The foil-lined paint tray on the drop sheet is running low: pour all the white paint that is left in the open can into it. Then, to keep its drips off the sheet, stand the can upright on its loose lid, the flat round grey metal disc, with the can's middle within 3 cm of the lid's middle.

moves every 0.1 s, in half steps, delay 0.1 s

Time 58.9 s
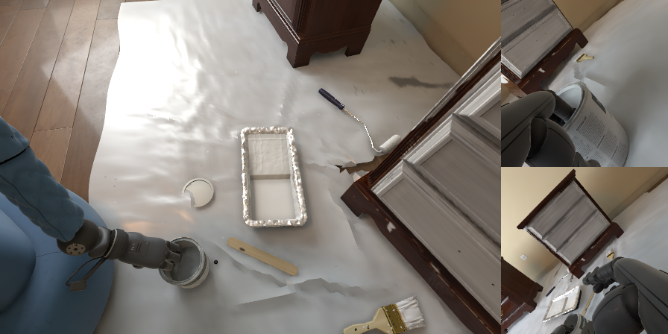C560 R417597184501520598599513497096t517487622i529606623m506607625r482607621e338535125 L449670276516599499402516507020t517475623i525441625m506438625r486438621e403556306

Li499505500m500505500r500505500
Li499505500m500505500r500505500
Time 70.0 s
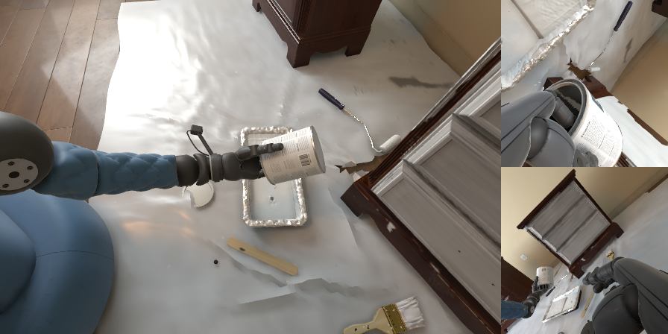C560 R417597184501520598599513497096t517487622i529606623m506607625r482607621e338535125 L519613329584446503449418476000t517468623i524452624m506453623r487449621e430558289

hold
hold
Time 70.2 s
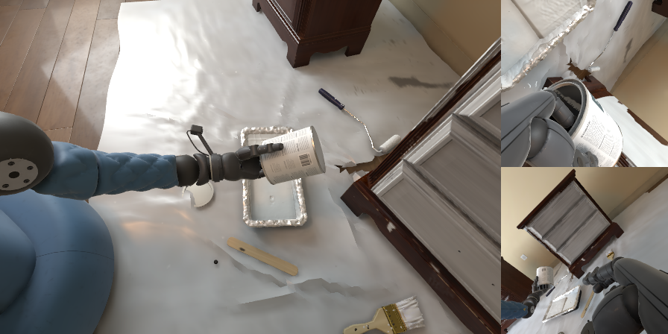C560 R417597184501520598599513497096t517487622i529606623m506607625r482607621e338535125 L519613329584446503449418476000t517468623i524452624m506453623r487449621e430558289

hold
hold
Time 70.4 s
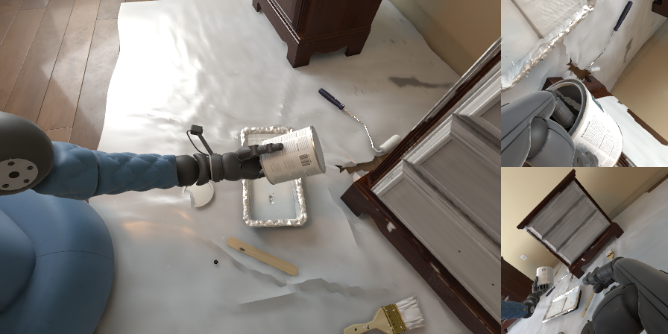C560 R417597184501520598599513497096t517487622i529606623m506607625r482607621e338535125 L519613329584446503449418476000t517468623i524452624m506453623r487449621e430558289

hold
hold
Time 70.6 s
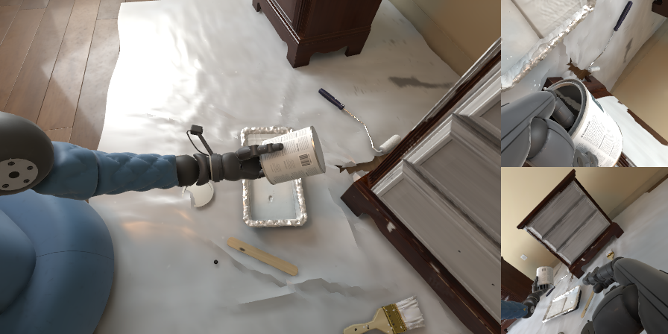C560 R417597184501520598599513497096t517487622i529606623m506607625r482607621e338535125 L519613329584446503449418476000t517468623i524452624m506453623r487449621e430558289

hold
hold
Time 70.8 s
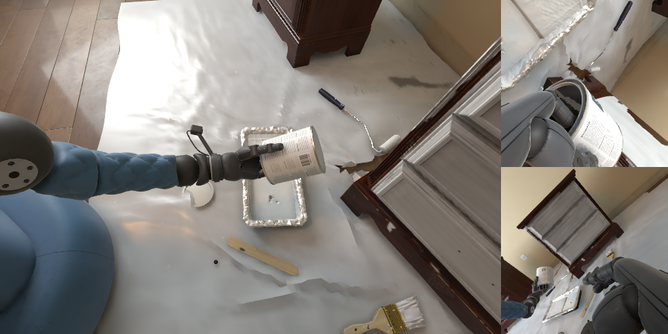C560 R417597184501520598599513497096t517487622i529606623m506607625r482607621e338535125 L519613329584446503449418476000t517468623i524452624m506453623r487449621e430558289

hold
hold
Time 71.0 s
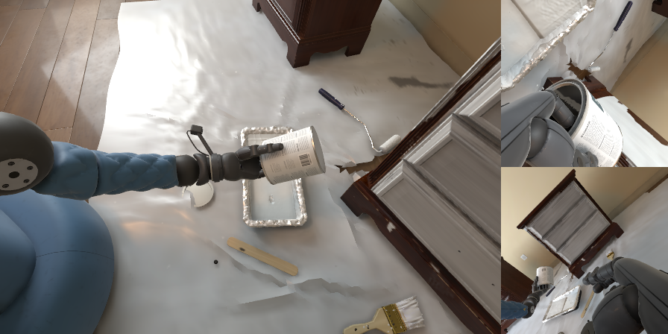C560 R417597184501520598599513497096t517487622i529606624m506607625r482607621e338535125 L519613329584446503449418476000t517468623i524452624m506453623r487449621e430558289

hold
hold
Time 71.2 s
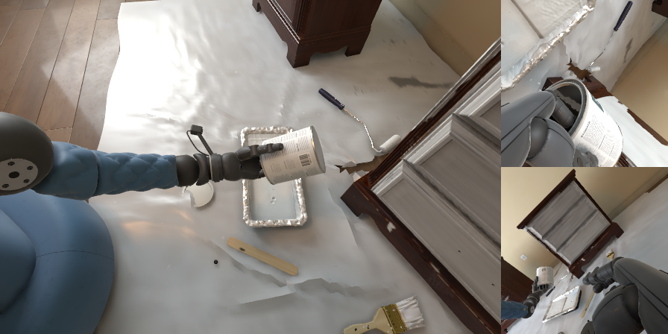C560 R417597184501520598599513497096t517487622i529606623m506607625r482607621e338535125 L519613329584446503449418476000t517468623i524452624m506453623r487449621e430558289

hold
hold
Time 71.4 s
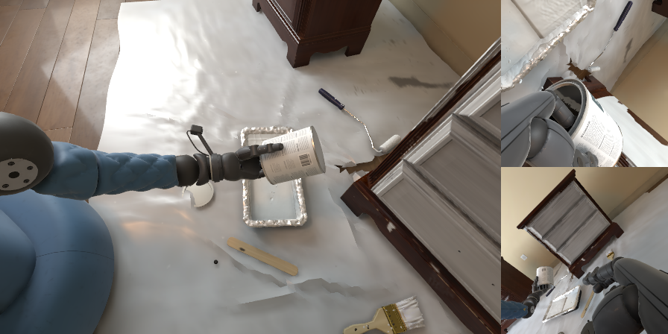C560 R417597184501520598599513497096t517487622i529606624m506607625r482607621e338535125 L519613329584446503449418476000t517468623i524452624m506453623r487449621e430558289

hold
hold
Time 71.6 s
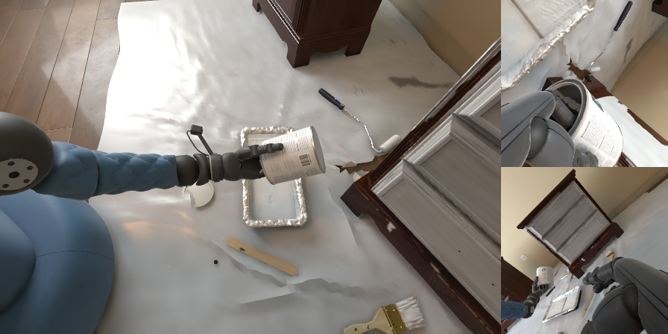C560 R417597184501520598599513497096t517487622i529606623m506607625r482607621e338535125 L519613329584446503449418476000t517468623i524452624m506453623r487449621e430558289

hold
hold
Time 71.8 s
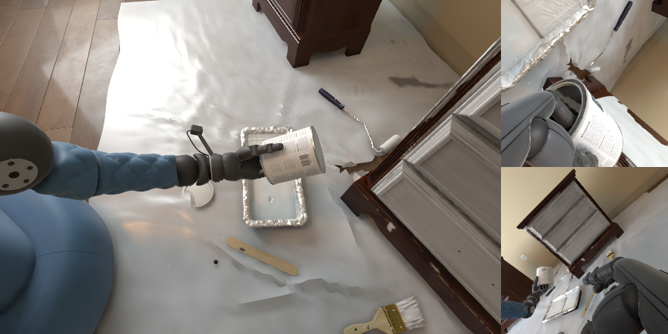C560 R417597184501520598599513497096t517487622i529606623m506607625r482607621e338535125 L519613329584446503449418476000t517468623i524452624m506453623r487449621e430558289

hold
hold
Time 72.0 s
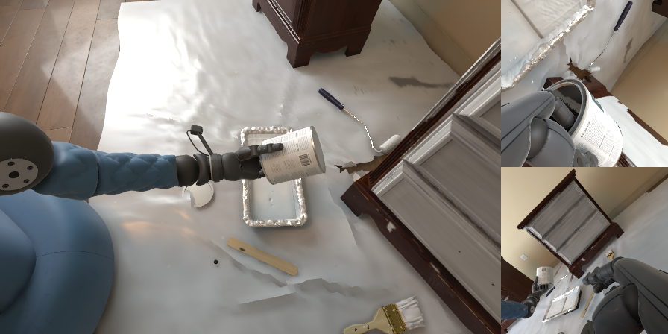C560 R417597184501520598599513497096t517487622i529606623m506607625r482607621e338535125 L519613329584446503449418476000t517468623i524452624m506453623r487449621e430558289

hold
hold
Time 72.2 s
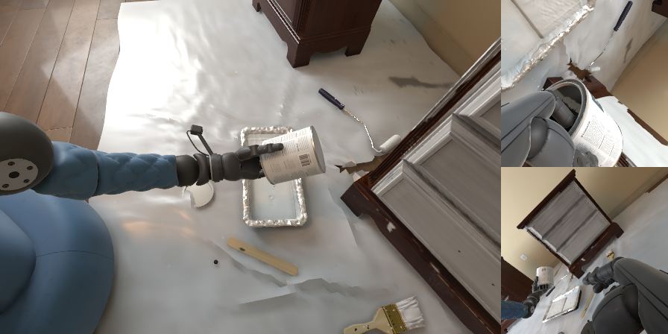C560 R417597184501520598599513497096t517487622i529606623m506607625r482607621e338535125 L519613329584446503449418476000t517468623i524452624m506453623r487449621e430558289

hold
hold
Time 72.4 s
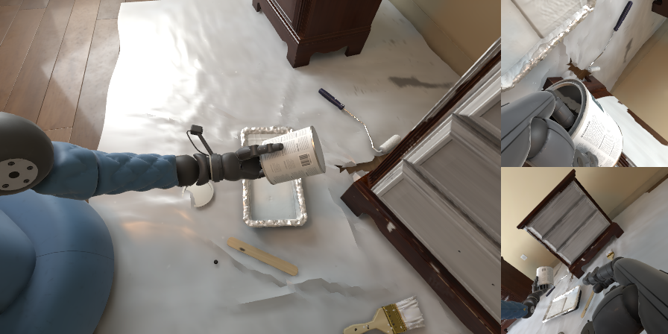C560 R417597184501520598599513497096t517487622i529606623m506607625r482607621e338535125 L519613329584446503449418476000t517468623i524452624m506453623r487449621e430558289

hold
hold
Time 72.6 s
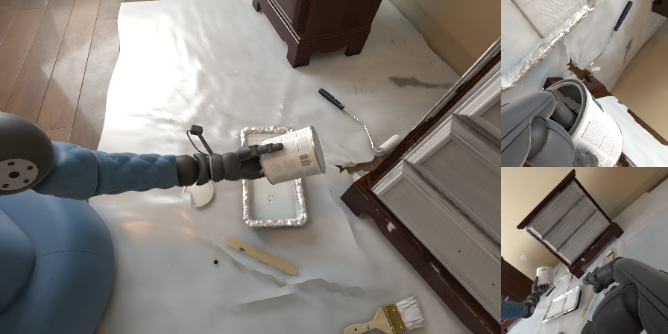C560 R417597184501520598599513497096t517487622i529606623m506607625r482607621e338535125 L519613329584446503449418476000t517468623i524452624m506453623r487449621e430558289

hold
hold
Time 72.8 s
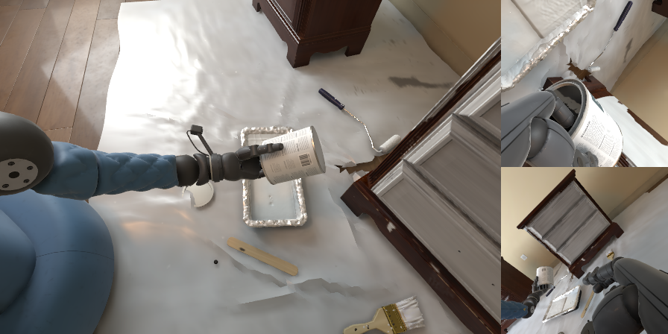C560 R417597184501520598599513497096t517487622i529606623m506607625r482607621e338535125 L519613329584446503449418476000t517468623i524452624m506453623r487449621e430558289

hold
hold
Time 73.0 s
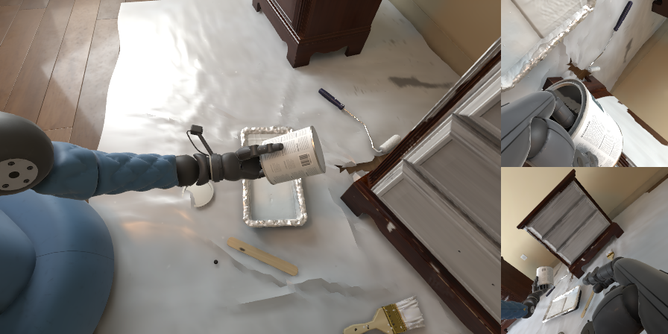C560 R417597184501520598599513497096t517487622i529606623m506607625r482607621e338535125 L519613329584446503449418476000t517468623i524452624m506453623r487449621e430558289

hold
hold
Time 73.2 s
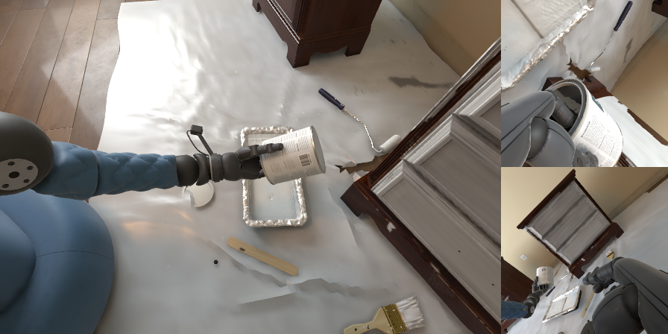C560 R417597184501520598599513497096t517487622i529606623m506607625r482607621e338535125 L519613329584446503449418476000t517468623i524452624m506453623r487449621e430558289

hold
hold
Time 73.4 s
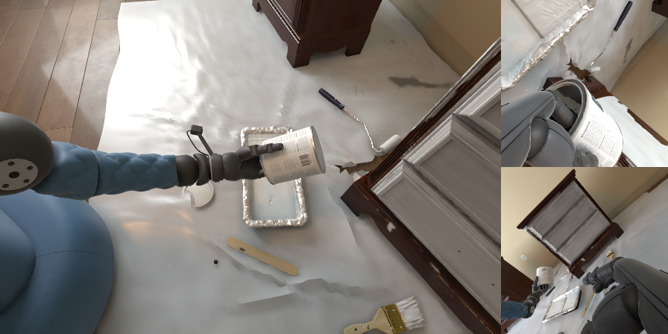C560 R417597184501520598599513497096t517487622i529606623m506607625r482607621e338535125 L519613329584446503449418476000t517468623i524452624m506453623r487449621e430558289

hold
hold
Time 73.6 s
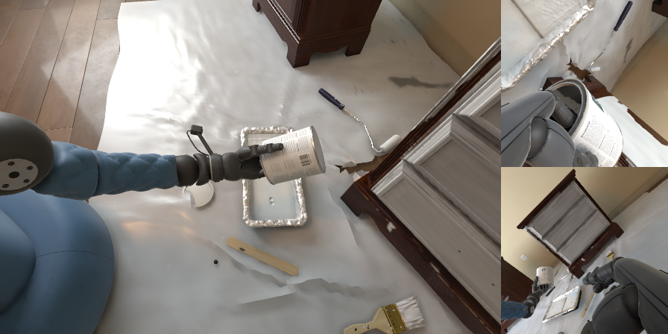C560 R417597184501520598599513497096t517487622i529606623m506607625r482607621e338535125 L519613329584446503449418476000t517468623i524452624m506453623r487449621e430558289

hold
hold
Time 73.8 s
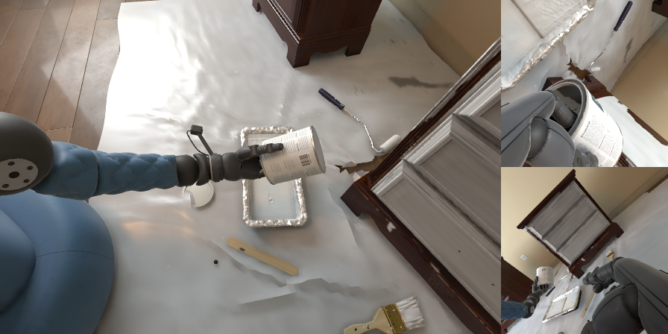C560 R417597184501520598599513497096t517487622i529606623m506607625r482607621e338535125 L519613329584446503449418476000t517468623i524452624m506453623r487449621e430558289

Li498520489m500500499r500506497
hold
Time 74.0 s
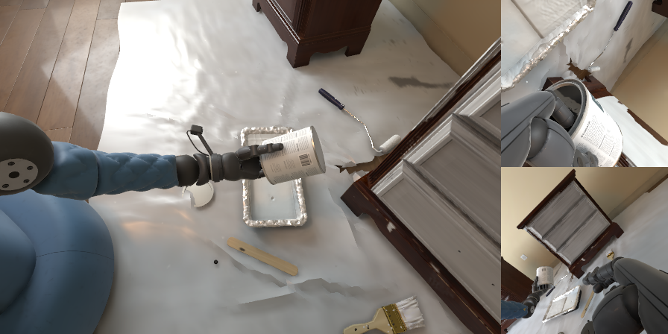C560 R417597184501520598599513497096t517487622i529606624m506607625r482607621e338535125 L519613329584446503449418476000t517468623i524452624m506453623r487449621e430558289

hold
hold
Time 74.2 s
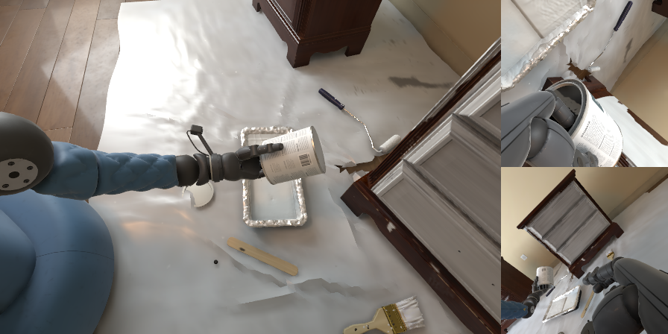C560 R417597184501520598599513497096t517487622i529606623m506607625r482607621e338535125 L519613329584446503449418476000t517468623i524452624m506452622r487449621e430558289

hold
hold
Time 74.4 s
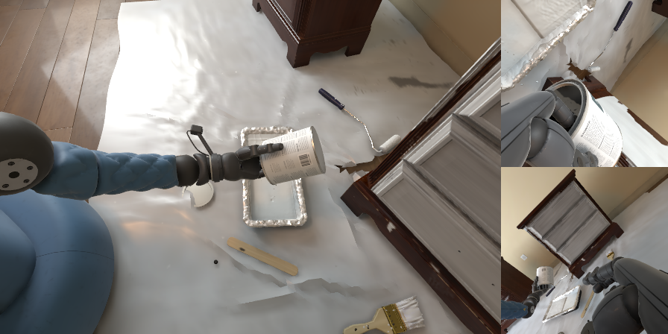C560 R417597184501520598599513497096t517487622i529606623m506607625r482607621e338535125 L519613329584446503449418476000t517468623i524452624m506452622r487449621e430558289

hold
hold
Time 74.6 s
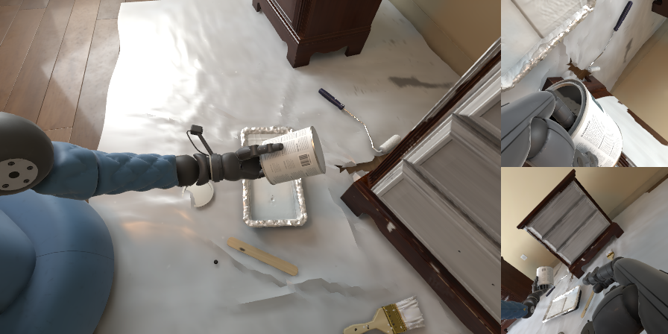C560 R417597184501520598599513497096t517487622i529606623m506607625r482607621e338535125 L519613329584446503449418476000t517468623i524452624m506452622r487449621e430558289

hold
hold
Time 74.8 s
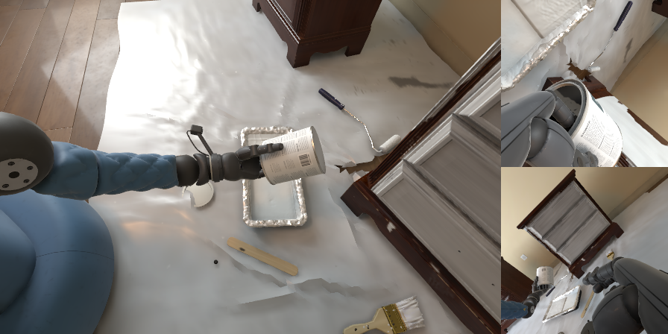C560 R417597184501520598599513497096t517487622i529606624m506607625r482607621e338535125 L519613329584446503449418476000t517468623i524452624m506452622r487449621e430558289

hold
hold
